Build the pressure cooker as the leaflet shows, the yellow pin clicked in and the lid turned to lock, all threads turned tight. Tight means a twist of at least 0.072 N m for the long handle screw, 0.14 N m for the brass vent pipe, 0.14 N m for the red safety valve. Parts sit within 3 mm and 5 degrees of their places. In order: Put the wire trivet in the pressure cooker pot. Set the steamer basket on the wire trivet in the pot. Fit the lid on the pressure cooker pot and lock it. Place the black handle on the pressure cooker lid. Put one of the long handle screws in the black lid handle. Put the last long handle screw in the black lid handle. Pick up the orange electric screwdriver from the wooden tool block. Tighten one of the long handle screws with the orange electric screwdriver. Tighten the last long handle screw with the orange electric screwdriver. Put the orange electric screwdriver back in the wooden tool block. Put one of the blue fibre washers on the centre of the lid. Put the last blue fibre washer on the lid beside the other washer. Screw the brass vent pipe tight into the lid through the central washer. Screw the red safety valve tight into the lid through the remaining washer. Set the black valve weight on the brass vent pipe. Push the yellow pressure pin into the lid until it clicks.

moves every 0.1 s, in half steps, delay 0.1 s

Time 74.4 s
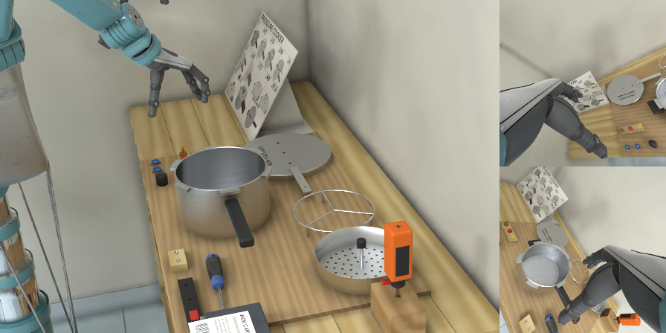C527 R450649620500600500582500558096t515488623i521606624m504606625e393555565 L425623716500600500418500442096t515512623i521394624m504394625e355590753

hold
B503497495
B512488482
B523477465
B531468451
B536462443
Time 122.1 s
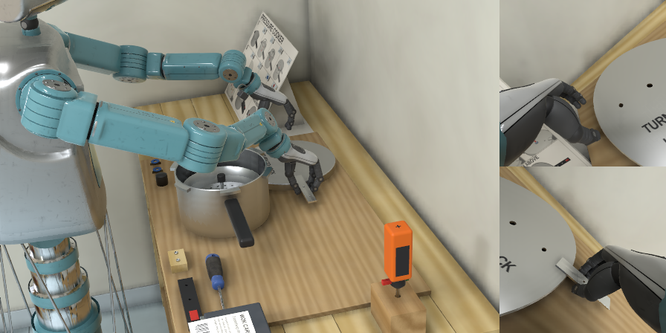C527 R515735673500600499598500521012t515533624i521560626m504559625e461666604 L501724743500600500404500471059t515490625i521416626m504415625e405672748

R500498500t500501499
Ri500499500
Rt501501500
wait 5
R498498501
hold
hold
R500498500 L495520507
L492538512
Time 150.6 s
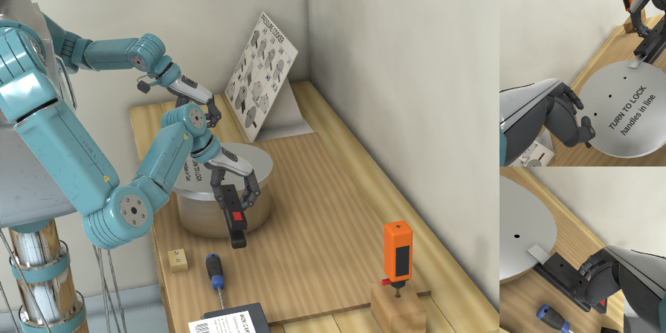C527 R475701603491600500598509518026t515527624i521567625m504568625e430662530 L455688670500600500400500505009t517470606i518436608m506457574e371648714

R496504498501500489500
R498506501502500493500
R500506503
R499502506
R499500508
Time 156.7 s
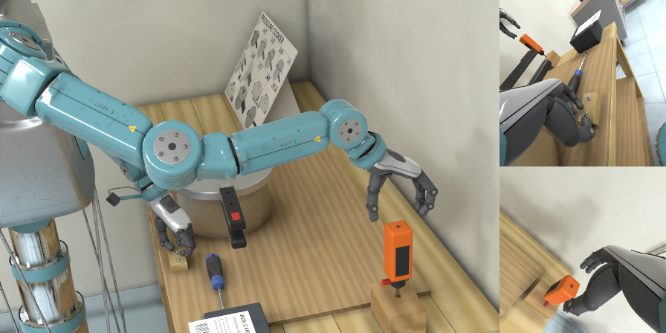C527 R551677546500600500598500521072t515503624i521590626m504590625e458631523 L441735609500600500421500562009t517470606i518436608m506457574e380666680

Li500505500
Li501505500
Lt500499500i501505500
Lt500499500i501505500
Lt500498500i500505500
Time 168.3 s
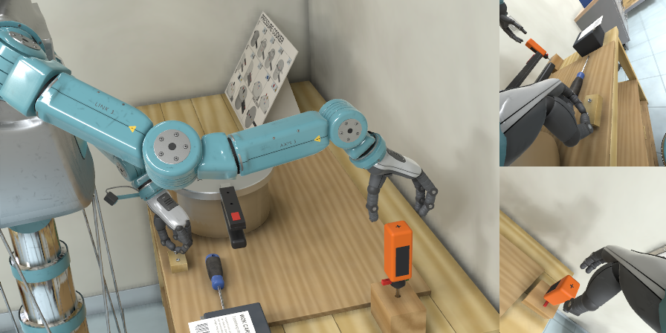C527 R551677546500600500598500521072t515503624i521590626m504590625e458631523 L441733609504600497421505562000t518465606i519446608m507456565e377667681

hold
Lm500500502
hold
hold
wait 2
L500494500
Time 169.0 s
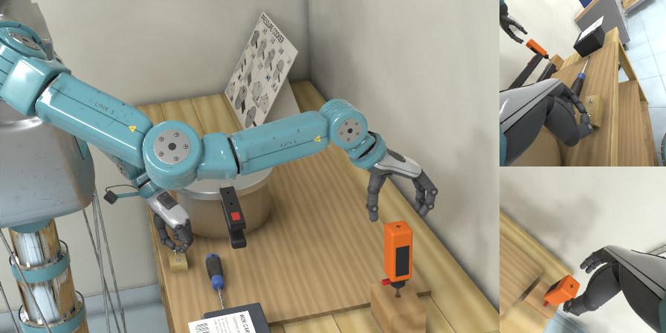C527 R551677546500600500598500521072t515503624i521590626m504590625e458631523 L441733609504600497421505562000t518465606i519446608m507456568e377667681

L500490500
L500488500
L500490500
L500492500
L500492500
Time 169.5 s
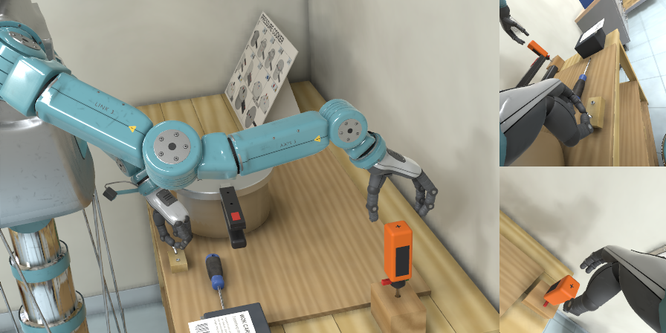C527 R551677546500600500598500521072t515503624i521590626m504590625e458631523 L441730609504600497421505562000t518465606i519446608m507456568e377667682

hold
hold
hold
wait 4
L503476500
L508450504
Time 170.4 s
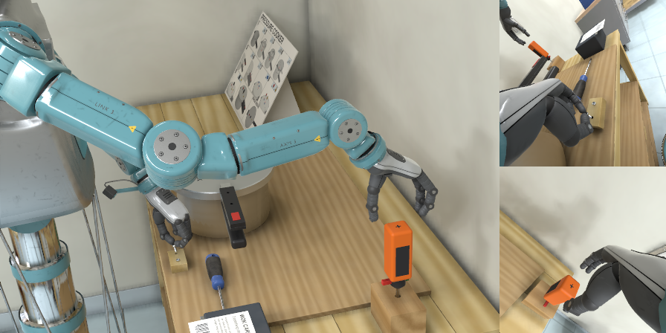C527 R551677546500600500598500521072t515503624i521590626m504590625e458631523 L441730609504600497421505562000t518465606i519446608m507456568e377666682

L519430505
L529424507
L538422508
L543424509
L544424510
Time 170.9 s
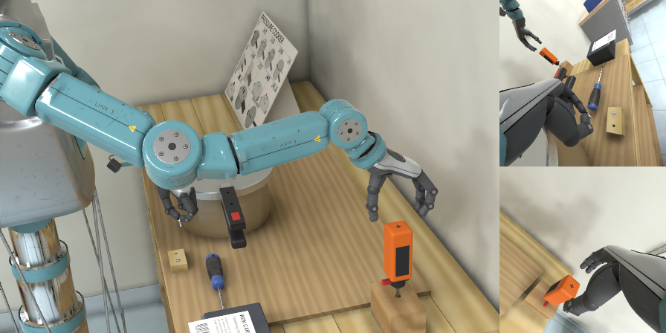C527 R551677546500600500598500521072t515503624i521590626m504590625e458631523 L447712611504600497421505561000t518465606i519446608m507456568e383663686

L544426510
L550430511e550468508
L560440513
L571464517
L571486517
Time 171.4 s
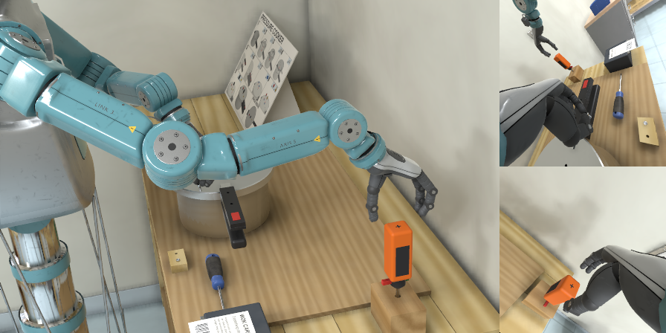C527 R551677546500600500598500521072t515503624i521590626m504590625e458631523 L460694614504600497421505562000t518465606i519446608m507456568e396655688

L554506513
L532518508
L514516504
L504508502
hold
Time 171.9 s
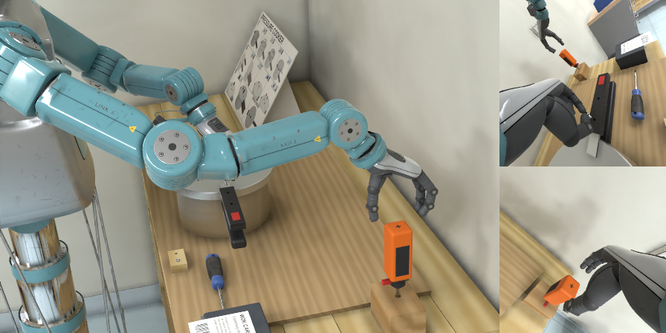C527 R551677546500600500598500521072t515503624i521590626m504590625e458631523 L472694617504600497421505562000t518465606i519446608m507456568e402652685

hold
hold
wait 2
L503512503492500506500
L505520503484500513500
L505518503486500511500
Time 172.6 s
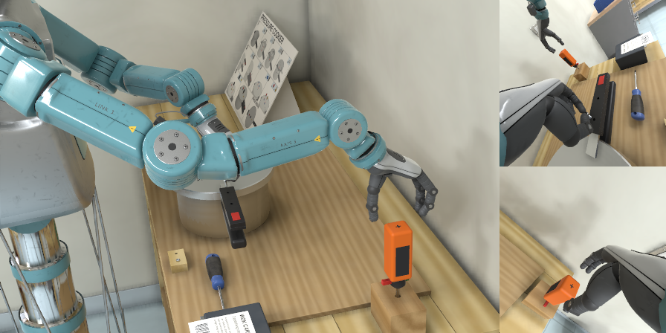C527 R551677546500600500598500521072t515503624i521590626m504590625e458631523 L472695617502600495421505562000t518465606i519446608m507456568e402652685

L503512500492500506500
L500510500
L500508500
L500508500
L500510500
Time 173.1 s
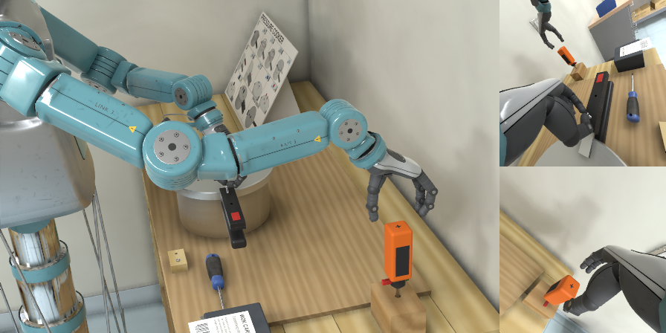C527 R551677546500600500598500521072t515503624i521590626m504590625e458631523 L473699617496599488421505561000t518465606i519446608m507456568e401652685

L500510500
L500508500
Lt500499500i500501500
L500502500t500501500i500499500
Lt500506501i499492500m500500502
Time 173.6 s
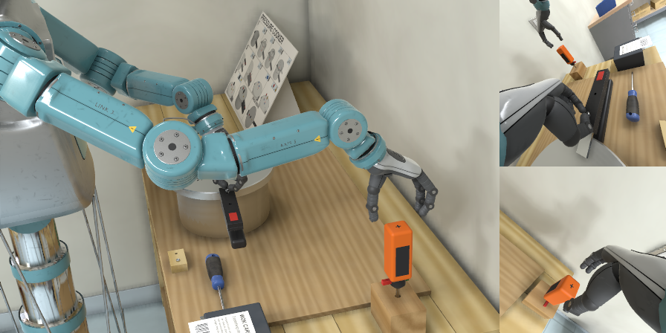C527 R551677546500600500598500521072t515503624i521590626m504590625e458631523 L473701617497599488421505561000t518464606i519447608m507456568e401653684

Lt500509502i499489500
Lt500505501m500499503
Lt500502500m500500502
Lm499500504
hold
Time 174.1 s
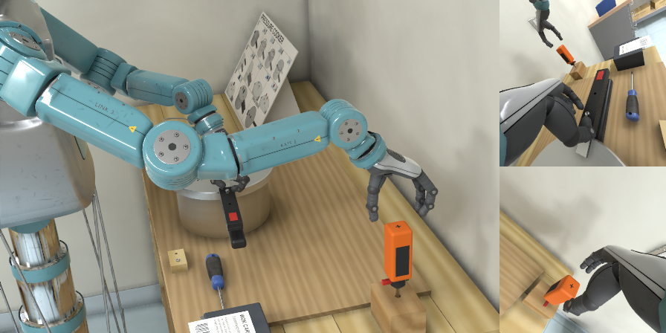C527 R551677546500600500598500521072t515503624i521590626m504590625e458631523 L473701617497599488421505561010t518471607i518436608m507456570e401653684

Lt500500499m500500503
hold
hold
L500484500
L496470498
L482468491502500499500
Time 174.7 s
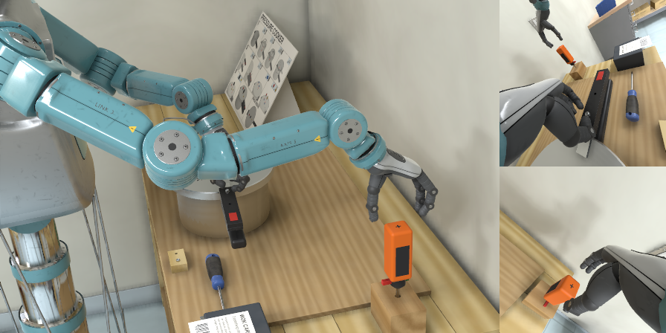C527 R551677546500600500598500521072t515503624i521590626m504590625e458631523 L473700617497599488421505561009t518470606i518436608m507456574e401653685

L462476482503500497500
L438492468503500497500
L420510459505500496500
L422542461505500496500
L434570466505500496500
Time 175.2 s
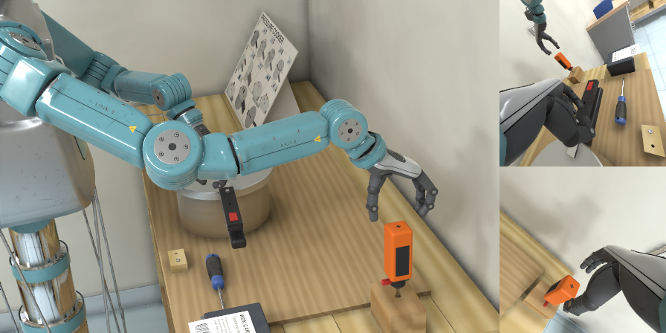C527 R551677546500600500598500521072t515503624i521590626m504590625e458631523 L461696611499600491421505561009t518470606i518436608m507456574e396656685

L446588472505500496500
L453592477505500496500e458528477
L458588480505500496500
L465580482505500496500
L476564486503500497500
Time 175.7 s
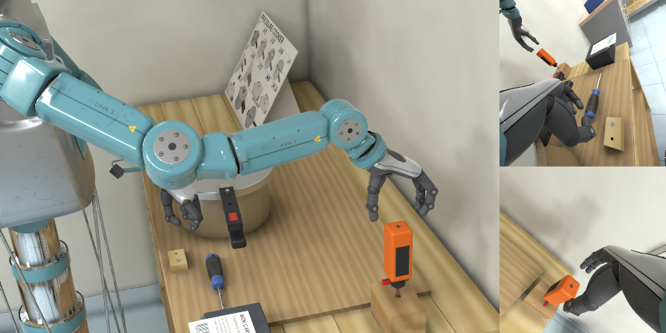C527 R551677546500600500598500521072t515503624i521590626m504590625e458631523 L446718604503600495421505561009t518470606i518436608m507456574e384665680

L485546491
L492524496
L497508500
hold
hold
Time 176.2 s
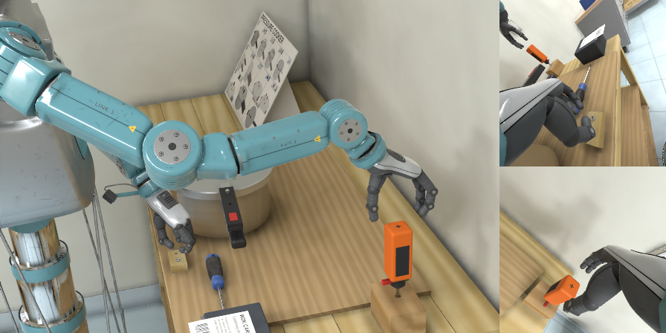C527 R551677546500600500598500521072t515503624i521590626m504590625e458631523 L443728602504600496421505561009t518470606i518436608m507456574e380667676

hold
L501514502
L501528502
L500530500
L500522500
L500514500
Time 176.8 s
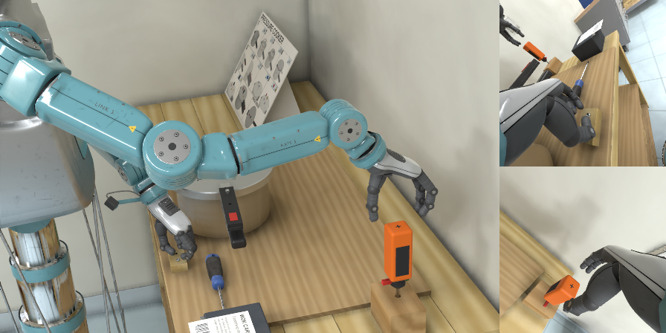C527 R551677546500600500598500521072t515503624i521590626m504590625e458631523 L443733602504600496421505561009t518470606i518436608m507456574e380668675

L500510500
hold
L500502500
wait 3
Lt500495500i500505500
hold
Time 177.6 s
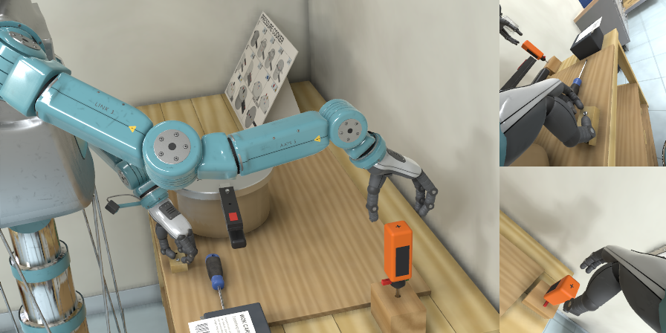C527 R551677546500600500598500521072t515503624i521590626m504590625e458631523 L443735602504600496421505561009t518470606i518436608m507456574e379668674

Li501505500
Li501505500
Li501505500
Lt500499500i500505500
Lt500498500i500505499
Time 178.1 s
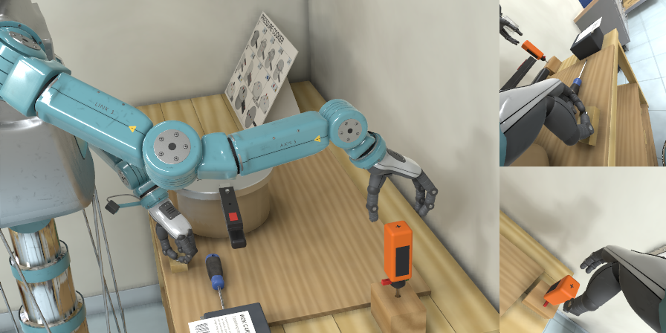C527 R551677546500600500598500521072t515503624i521590626m504590625e458631523 L443735602504600496421505561001t518465606i519443608m507456574e379668674

Lt500497500i500505499
L500502500t500501500i500501499
Lt500498498i500503498m500500498
Li501503498m500500497
Lt500496498m500500497
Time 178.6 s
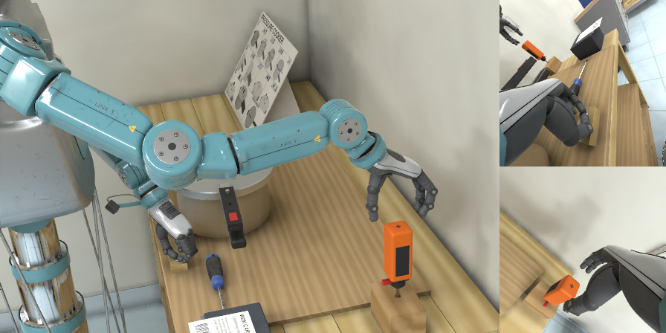C527 R551677546500600500598500521072t515503624i521590626m504590625e458631523 L443735602504600496421505561000t518465606i519446608m507456573e379668674

Lm500500497
Lm500500497
Lm500500497
Lm500500497
hold
L500500500m500500497
L500498500
L500494500
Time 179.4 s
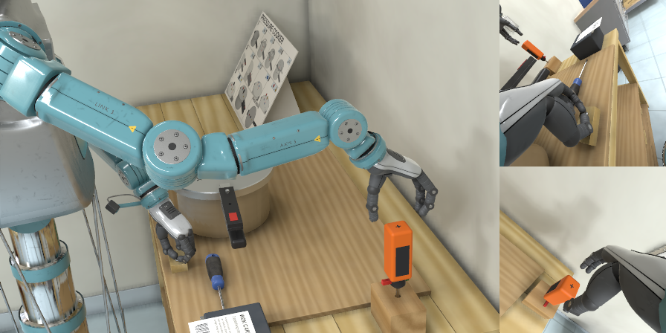C527 R551677546500600500598500521072t515503624i521590626m504590625e458631523 L443735602504600496421505561000t518465606i519446608m507456567e380668674

L500490500
L500488500
L500486500
L500484500
L500482500
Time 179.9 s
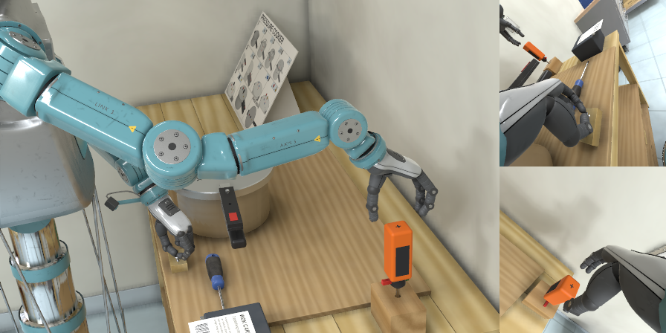C527 R551677546500600500598500521072t515503624i521590626m504590625e458631523 L443732602504600496421505561000t517464606i519446608m507456565e379668675

L502486499
L501494502
L500498500
hold
hold
